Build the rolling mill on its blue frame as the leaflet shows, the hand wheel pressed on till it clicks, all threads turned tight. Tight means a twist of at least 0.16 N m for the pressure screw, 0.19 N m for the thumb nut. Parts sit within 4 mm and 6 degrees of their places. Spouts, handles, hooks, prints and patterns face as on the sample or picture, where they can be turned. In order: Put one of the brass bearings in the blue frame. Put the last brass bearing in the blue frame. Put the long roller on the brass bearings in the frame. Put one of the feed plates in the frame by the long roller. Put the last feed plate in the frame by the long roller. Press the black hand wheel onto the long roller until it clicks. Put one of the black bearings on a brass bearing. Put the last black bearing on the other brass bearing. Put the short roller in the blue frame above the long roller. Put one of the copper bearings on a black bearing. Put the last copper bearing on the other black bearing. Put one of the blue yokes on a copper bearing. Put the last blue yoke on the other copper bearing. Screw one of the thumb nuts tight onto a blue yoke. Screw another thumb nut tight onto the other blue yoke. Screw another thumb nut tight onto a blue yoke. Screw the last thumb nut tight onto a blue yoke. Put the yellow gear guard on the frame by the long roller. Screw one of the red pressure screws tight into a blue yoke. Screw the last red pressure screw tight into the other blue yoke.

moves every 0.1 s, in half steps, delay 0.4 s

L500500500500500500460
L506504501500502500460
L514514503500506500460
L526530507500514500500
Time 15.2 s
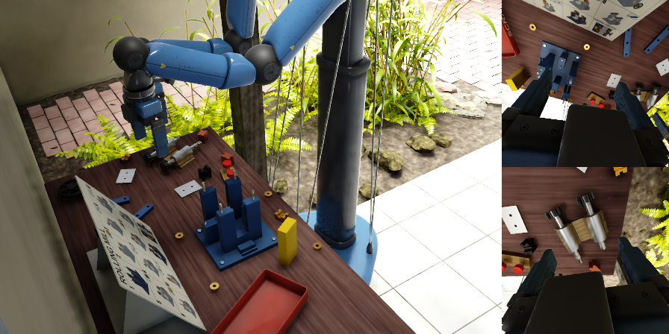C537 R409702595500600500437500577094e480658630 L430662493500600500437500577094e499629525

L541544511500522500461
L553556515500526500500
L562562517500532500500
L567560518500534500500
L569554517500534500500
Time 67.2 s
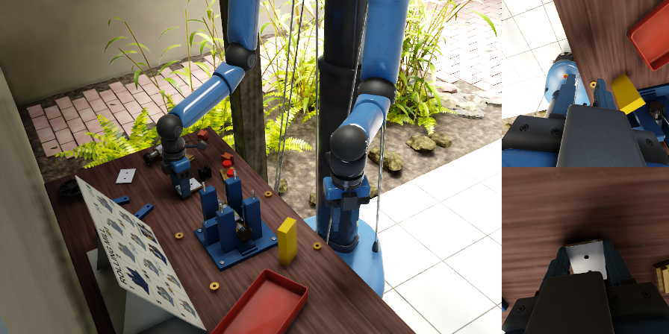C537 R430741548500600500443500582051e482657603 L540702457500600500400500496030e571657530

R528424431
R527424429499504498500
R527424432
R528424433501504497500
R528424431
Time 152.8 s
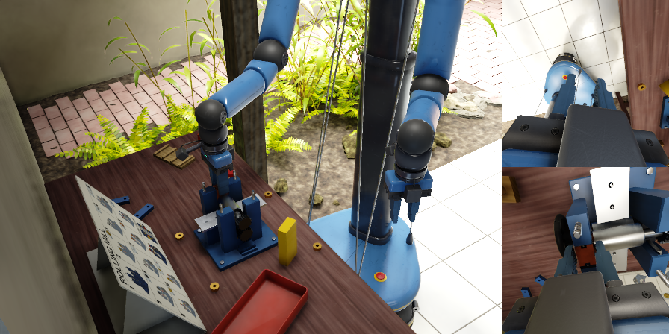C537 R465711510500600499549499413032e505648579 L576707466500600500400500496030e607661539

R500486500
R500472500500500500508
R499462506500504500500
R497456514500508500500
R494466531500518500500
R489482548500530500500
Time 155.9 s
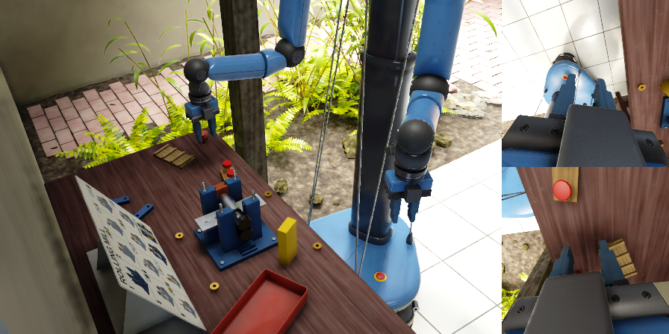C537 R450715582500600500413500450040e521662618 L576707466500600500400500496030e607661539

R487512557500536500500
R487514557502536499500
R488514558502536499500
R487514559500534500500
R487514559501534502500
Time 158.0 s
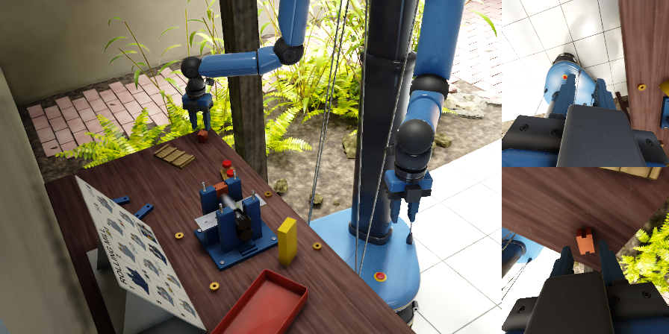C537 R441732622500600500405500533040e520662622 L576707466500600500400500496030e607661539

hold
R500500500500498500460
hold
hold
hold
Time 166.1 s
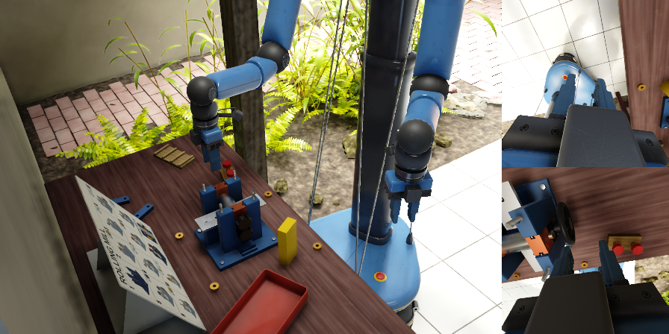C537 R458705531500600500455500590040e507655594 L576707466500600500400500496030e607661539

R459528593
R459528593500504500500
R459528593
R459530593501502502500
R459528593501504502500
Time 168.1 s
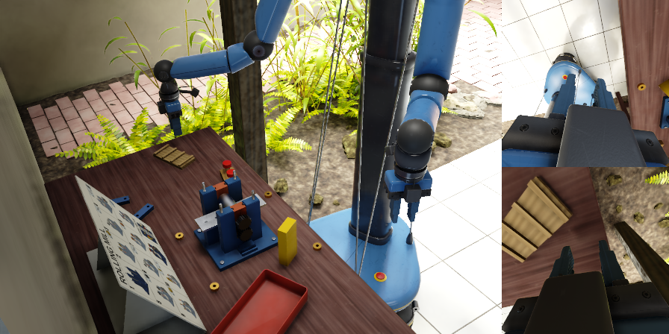C537 R418733622500600500465500594040e496657622 L576707466500600500400500496030e607661539

B500499503
B502495512
B504489525
B506484538
B508479549
B511475559
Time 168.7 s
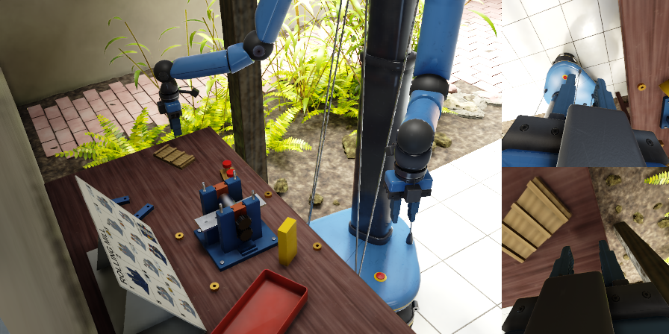C537 R418733621500600500465500594040e496657622 L577707466500600500400500496030e607661539

B512472566
B513470571
B513469574
B514469575
B513470572
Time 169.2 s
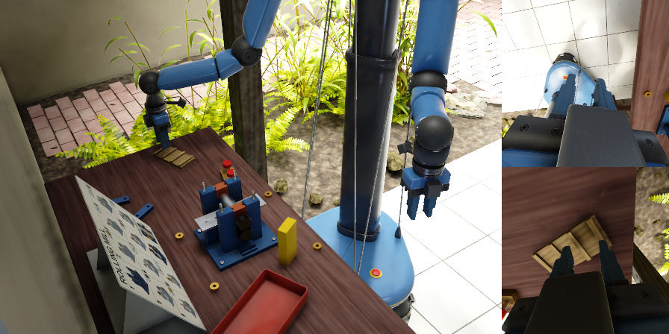C537 R408733598500600500451500587040e485657610 L589707469500600500402500481030e607661546

B512472568
B510474561
B509478553
B507483542
B505488530
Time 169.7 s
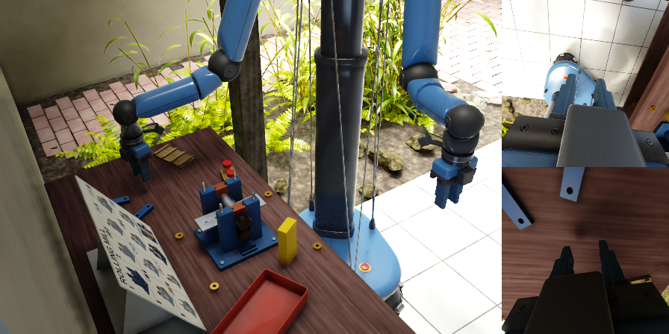C537 R399733553500600500429500570040e469657586 L608707479500600500411500454030e605661558

B503493517
hold
hold
hold
hold
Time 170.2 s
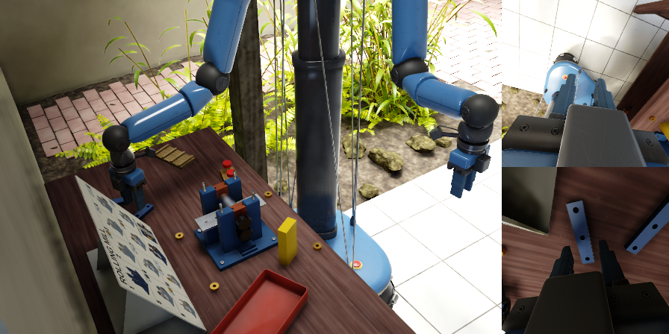C537 R399733522500600500417500556040e463657568 L619707488500600500421500439030e601661565

hold
hold
R497494502
R496490505
R497498507500502500500
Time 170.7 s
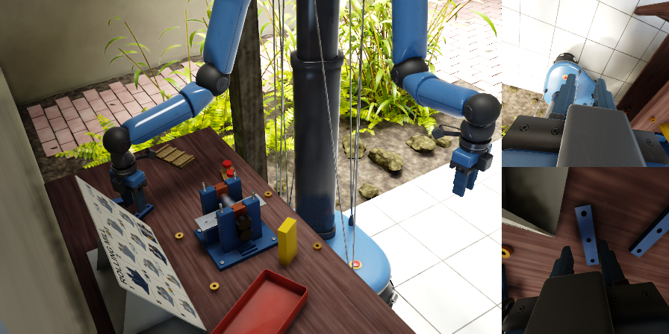C537 R400733520500600500416500555040e463657567 L620707489500600499422500438030e601661566

R498508504
hold
R498502501
hold
hold
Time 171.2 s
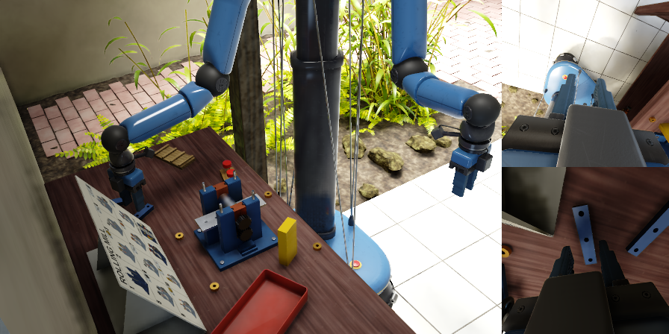C537 R399732521500600500417500555040e463657567 L620707488500600500422500438030e601661565

R502510499
R503524501
R501536502
R500542500498500501500
R500538500
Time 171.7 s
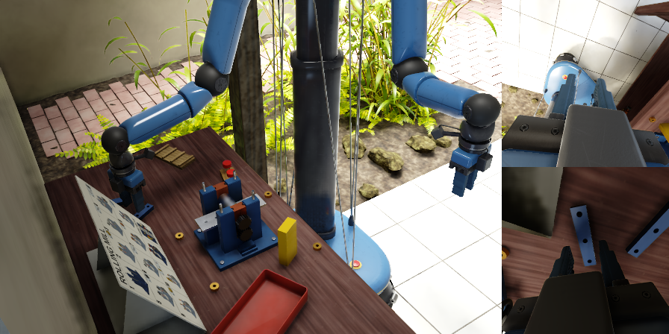C537 R399733521500600500417500555040e462657567 L620707488500600500422500438030e601661565

R501526502
R500512500
hold
hold
R501500502500500500460
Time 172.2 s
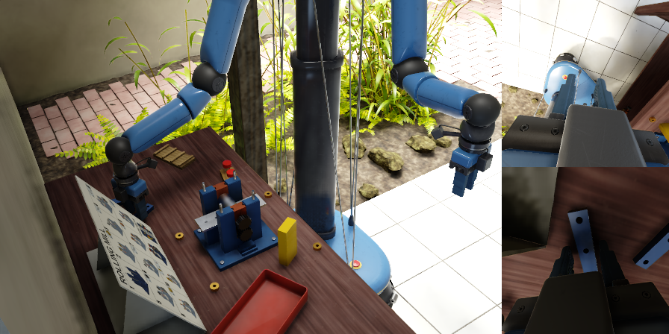C537 R399742521500600500417500555040e460656565 L620707488500600500422500438030e601661565

hold
hold
hold
hold
hold
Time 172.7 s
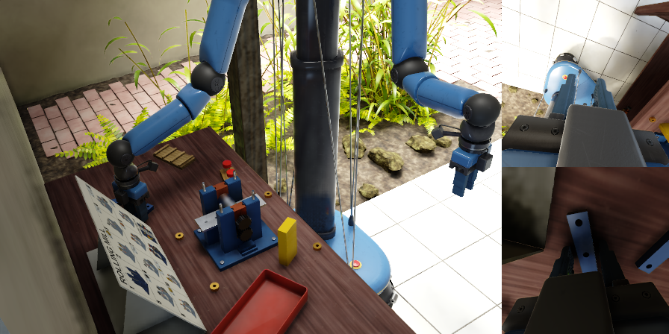C537 R399744521500600500417500555040e460655565 L620707488500600500422500438030e601661565

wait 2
R500486500
R500470500
R499448498
R500426500
R501410502
R503402501
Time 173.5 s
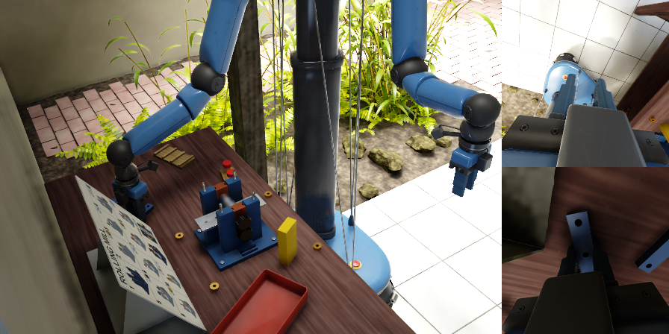C537 R399743521500600500417500555024e460656565 L620707488500600500422500438030e601661565

R514406496
R525414488502504499500
R544422480502508499500
R560426474500512500500
R569428473500512500500
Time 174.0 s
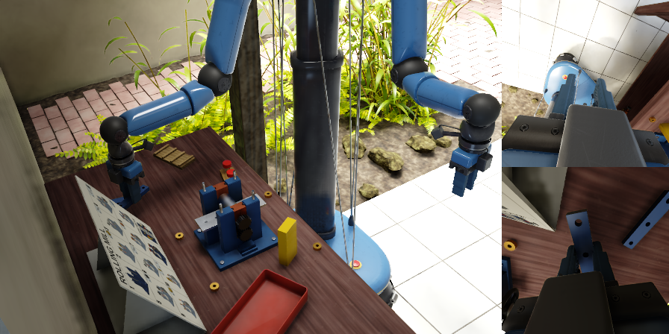C537 R400723521499600499417500555024e465658568 L620707488500600500422500438030e601661565

R570432472499512498500
R574452470499512498500
R578474465500514500500
R587490461502516499500
R593498459499516498500
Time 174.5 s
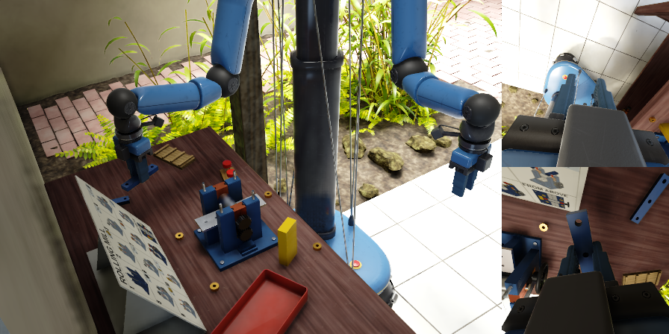C537 R412701516499600500421499562024e470659569 L620707488500600500422500438030e601661565

R594500461499516498500
R596502460499516498500
R596502460500516500500
R595502458500516500500
R595502458499518498500
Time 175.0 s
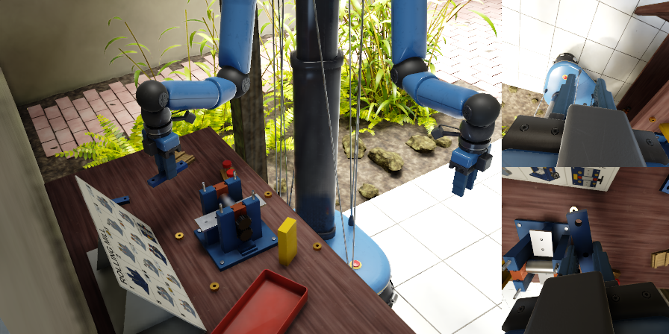C537 R435694506499600500430500572024e478661569 L620707488500600500422500438030e601661565

R593500459499518498500
R584502463499514498500
R573504468499512498500
R550508478499508498500
R528510488500504500500
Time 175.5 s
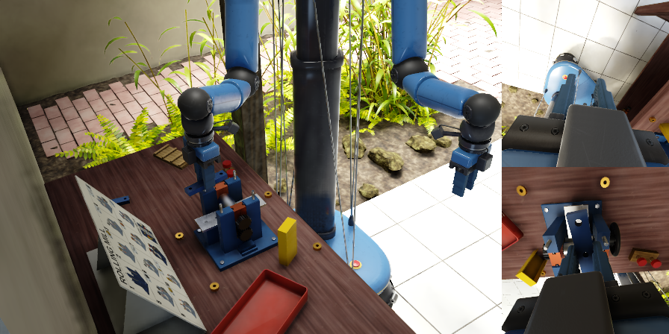C537 R461695495499600500443499582024e483661568 L620707488500600500422500438030e601661565

R511508495500502500500
hold
hold
hold
R498504501
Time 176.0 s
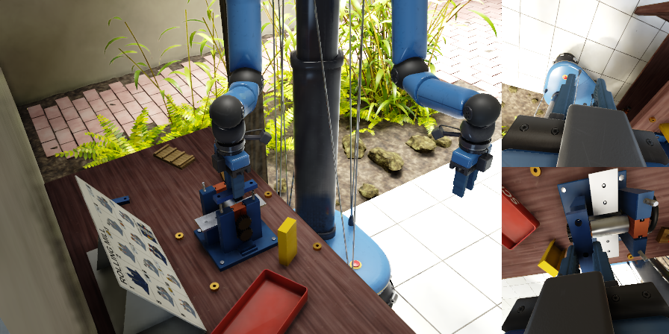C537 R477697487499600500451500587024e486660564 L620707488500600500422500438030e601661565

R498512501
R498518501
R498520501
R500522500
R501522502
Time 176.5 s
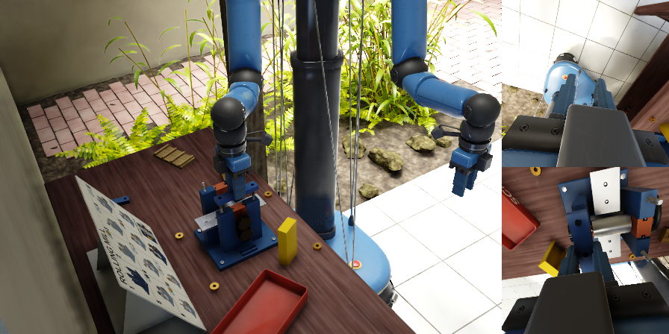C537 R478698487500600500451500587024e487660564 L620707488500600500422500438030e601661565

R501518502
R500514500
R500508500
hold
hold
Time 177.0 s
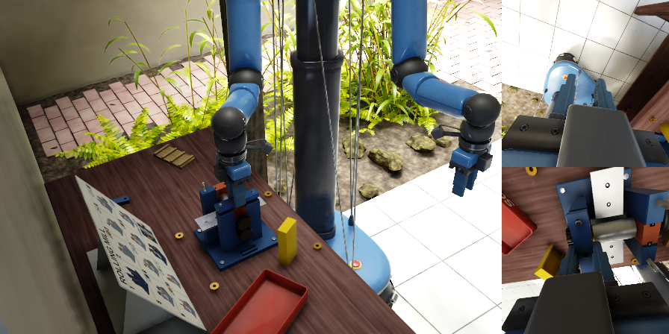C537 R477705487500600500451500587024e487660565 L620707488500600500422500438030e601661565

R501502502500502500511
hold
hold
hold
hold
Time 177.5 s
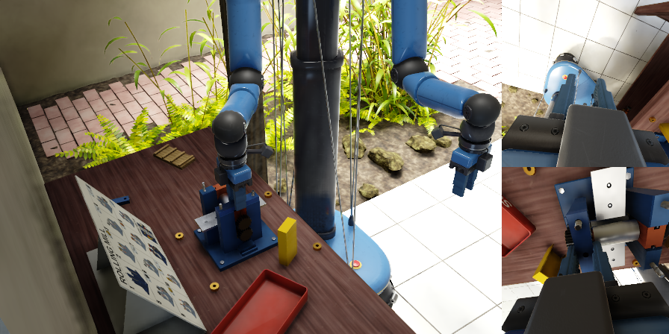C537 R477707487500600500451500587024e487661566 L620707488500600500422500438030e601661565

R500500500
hold
hold
R500486500
R498474501500500500506
R488464503
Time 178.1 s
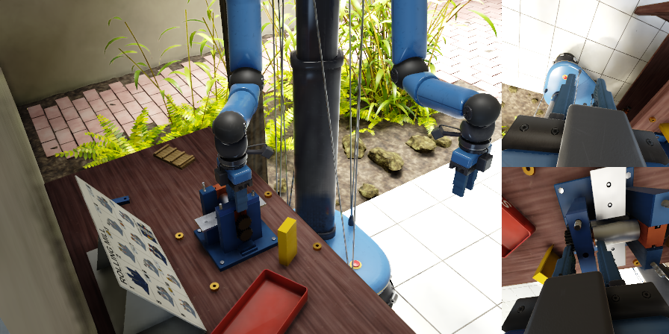C537 R478707487500600500452500588035e487661566 L620707488500600500422500438030e601661565

R474460508
R450466515500502500500
R425478521500504500500
R410490527500506500500
R405498530500506500500
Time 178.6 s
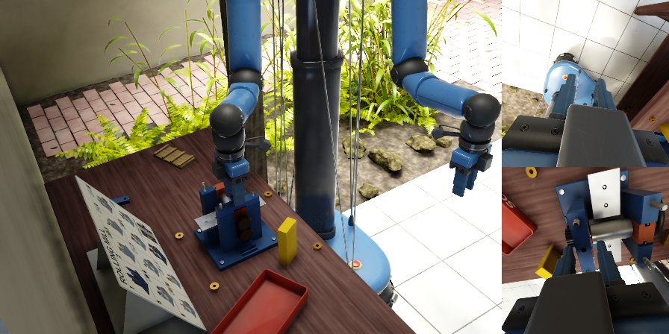C537 R476701488500600500452500588035e486660565 L620707488500600500422500438030e601661565

R402502530500506500500
R404504528501506502500
R404504528501506502500
R403506531
R405512535500504500500
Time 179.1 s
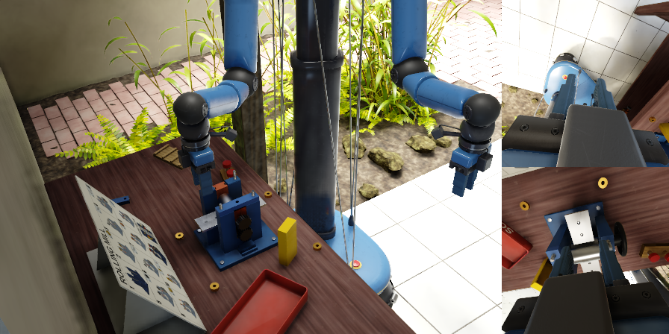C537 R454697495500600499456501590041e482660566 L620707488500600500422500438030e601661565

R407518538501506502500
R411524540499506503500
R415532545499506503500
R420538549500506500500
R425542550500506500500
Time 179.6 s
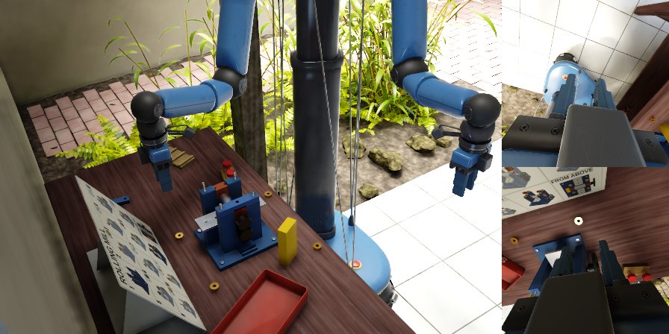C537 R427700504501600500460501592041e475659566 L620707488500600500422500438030e601661565

R426546552
R427548553501504502500
R429546552501506502500
R429546552501506502500
R428548551
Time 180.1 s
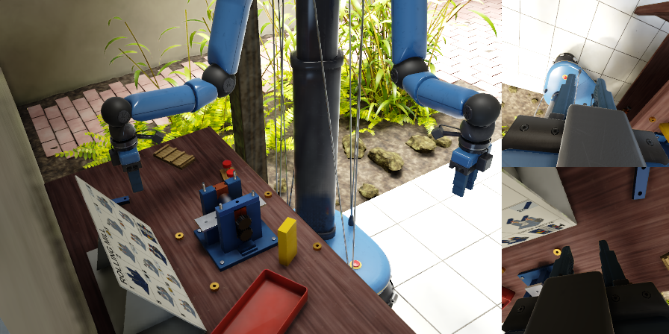C537 R405710517501600499465501594041e467658567 L620707488500600500422500438030e601661565

R430548549500504500500
R439546546
R451542538499504503500
R468534524
R482522512
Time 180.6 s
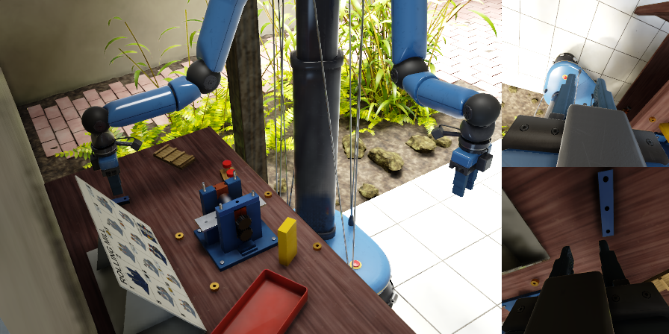C537 R385723531501600500469500595041e456655568 L620707488500600500422500438030e601661565

R491510504
R498502501
hold
hold
R500500500
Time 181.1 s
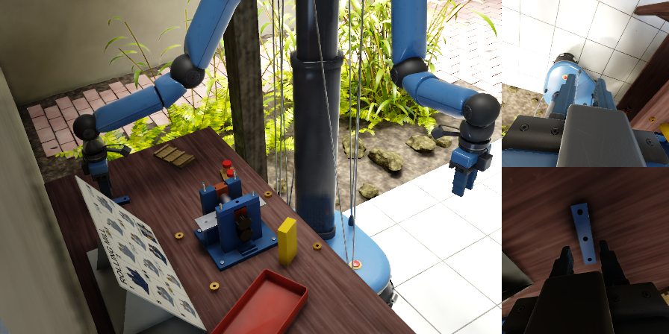C537 R375733539500600500472500596041e446650568 L620707489500600500422500438030e601661565

hold
R500506500
R500516500
R499530498502502499500
R499540498
R499540498
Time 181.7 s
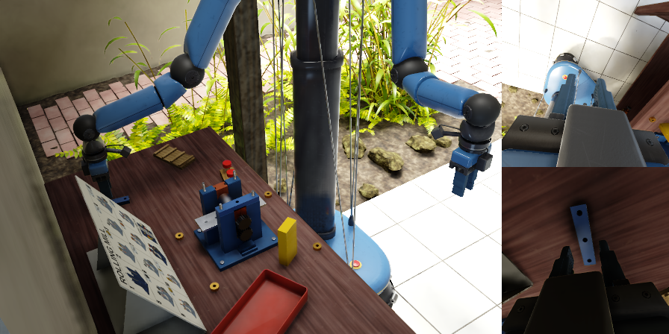C537 R375733539500600500472500596041e446650568 L620707489500600500422500438030e601661565

R500534500
R500520500
hold
R500500500
R500498500500500500460
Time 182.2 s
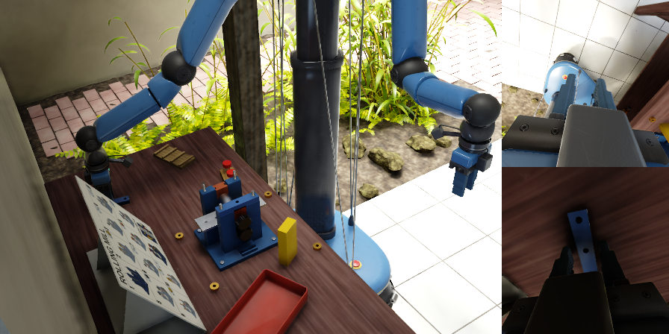C537 R375742539500600500472500596041e440646566 L620707488500600500422500438030e601661565

hold
hold
hold
hold
hold
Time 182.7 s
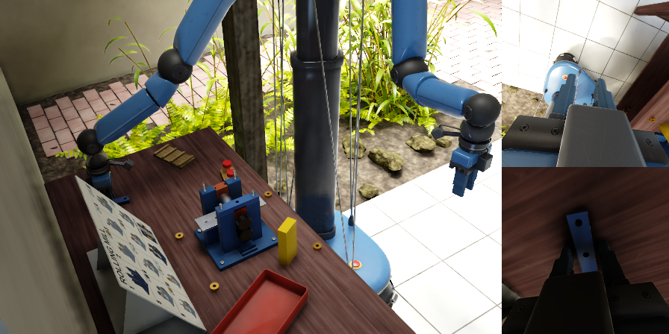C537 R375744539500600500472500596041e438644565 L620707489500600500422500438030e601661565

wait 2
R501486502 L509500506500496500500
R500470500 L521500513500488500500
R498444501 L538500520500480500500
R500420500 L551498529500474500500
R503402501 L558498533500470500500
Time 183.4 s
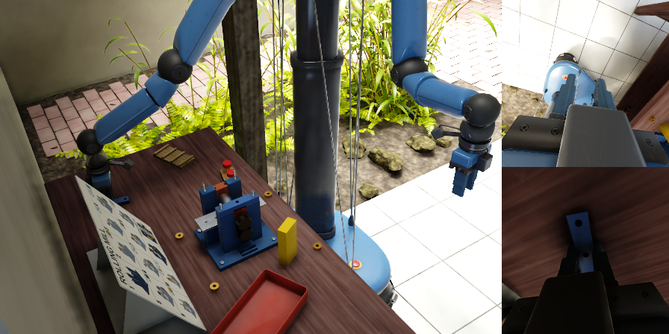C537 R375744539500600500472500596024e438644565 L620707488500600500422500438030e601661565

R504394499 L562500535500468500500
R511394495500498500500 L562500535500466500500
R523398487499494498500 L561498534502466499500
R544414476499490498500 L561498534502468499500
R568434464502488499500 L561500534500468500500
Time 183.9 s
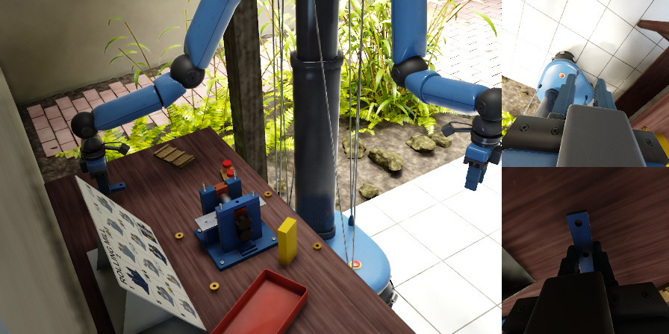C537 R375727539500600500472500596024e447651569 L630707494500600500436500424030e603661568

R584456456502484499500 L561500534500466500500
R593476452500482500500 L561500534502468499500
R596488450500482500500 L560500532502470499500
R596492450499480498500 L554500531500470500500
R596494450499480498500 L540498524499478498500
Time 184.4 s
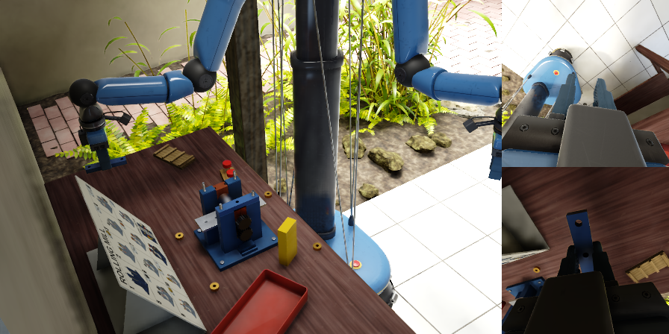C537 R384702534500600500466500594024e455655569 L647706504500600500463500407030e605662570

R596494450499482498500 L524498515501486497500
R595492451500482500500 L512500507
R595492451500480500500 L504500502500498500500
R596494450499480498500
R598494449499482498500
